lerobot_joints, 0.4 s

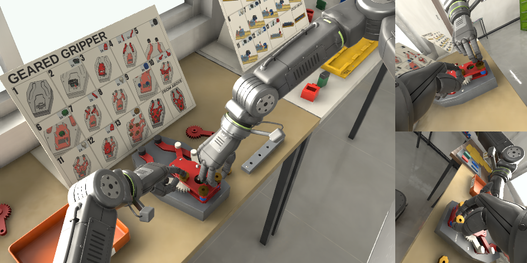R joints 113 46 -128 120 102 -29 -12, 431 -89 76, 0 -3 -100, 27 96 -3, 15, tips 16 26 104, 20 53 105, 5 54 104, -8 35 48, -18 34 44. L joints 69 34 -77 89 112 -53 -35, 494 2 66, -21 -26 -94, -20 95 -22, 0, tips 27 -65 79, 24 -92 102, 4 -33 53, -8 -32 49, -19 -32 46. Torso joints 605. Base. Camera 200 315 701, 40 -57 -72, -81 -59 1
{"right_j1.pos": 113.3, "right_j2.pos": 45.6, "right_j3.pos": -128.1, "right_j4.pos": 119.6, "right_j5.pos": 102.0, "right_j6.pos": -28.9, "right_j7.pos": -12.5, "right_grip.pos": 18, "right_thumb_x.pos": 15.6, "right_thumb_y.pos": 26.2, "right_thumb_z.pos": 103.9, "right_index_x.pos": 19.8, "right_index_y.pos": 53.0, "right_index_z.pos": 104.7, "right_middle_x.pos": 5.3, "right_middle_y.pos": 53.9, "right_middle_z.pos": 104.5, "right_ring_x.pos": -8.1, "right_ring_y.pos": 34.6, "right_ring_z.pos": 47.9, "right_little_x.pos": -18.0, "right_little_y.pos": 34.2, "right_little_z.pos": 43.7, "left_j1.pos": 69.1, "left_j2.pos": 34.0, "left_j3.pos": -77.2, "left_j4.pos": 89.0, "left_j5.pos": 112.0, "left_j6.pos": -53.5, "left_j7.pos": -35.1, "left_grip.pos": 0, "left_thumb_x.pos": 27.1, "left_thumb_y.pos": -65.1, "left_thumb_z.pos": 79.4, "left_index_x.pos": 23.6, "left_index_y.pos": -92.5, "left_index_z.pos": 102.0, "left_middle_x.pos": 4.5, "left_middle_y.pos": -33.4, "left_middle_z.pos": 53.4, "left_ring_x.pos": -8.4, "left_ring_y.pos": -31.7, "left_ring_z.pos": 49.4, "left_little_x.pos": -18.6, "left_little_y.pos": -31.5, "left_little_z.pos": 45.8, "t1.pos": 605.0, "forward.pos": 0.0, "left.pos": 0.0, "turn_left.pos": 0.0}

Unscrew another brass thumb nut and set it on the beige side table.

{"right_j1.pos": 96.2, "right_j2.pos": 37.4, "right_j3.pos": -107.8, "right_j4.pos": 96.2, "right_j5.pos": 131.7, "right_j6.pos": -68.8, "right_j7.pos": -85.9, "right_grip.pos": 0, "right_thumb_x.pos": 10.1, "right_thumb_y.pos": 34.8, "right_thumb_z.pos": 101.4, "right_index_x.pos": 18.7, "right_index_y.pos": 49.8, "right_index_z.pos": 104.1, "right_middle_x.pos": 5.2, "right_middle_y.pos": 49.2, "right_middle_z.pos": 103.1, "right_ring_x.pos": -8.2, "right_ring_y.pos": 34.7, "right_ring_z.pos": 47.5, "right_little_x.pos": -18.0, "right_little_y.pos": 35.2, "right_little_z.pos": 42.7, "left_j1.pos": 69.2, "left_j2.pos": 33.8, "left_j3.pos": -77.7, "left_j4.pos": 88.6, "left_j5.pos": 111.6, "left_j6.pos": -53.7, "left_j7.pos": -34.8, "left_grip.pos": 0, "left_thumb_x.pos": 27.0, "left_thumb_y.pos": -65.1, "left_thumb_z.pos": 79.4, "left_index_x.pos": 21.1, "left_index_y.pos": -84.2, "left_index_z.pos": 104.7, "left_middle_x.pos": 4.4, "left_middle_y.pos": -33.4, "left_middle_z.pos": 53.3, "left_ring_x.pos": -8.4, "left_ring_y.pos": -31.9, "left_ring_z.pos": 49.7, "left_little_x.pos": -18.2, "left_little_y.pos": -31.8, "left_little_z.pos": 46.3, "t1.pos": 604.8, "forward.pos": 0.1, "left.pos": -0.1, "turn_left.pos": 0.0}
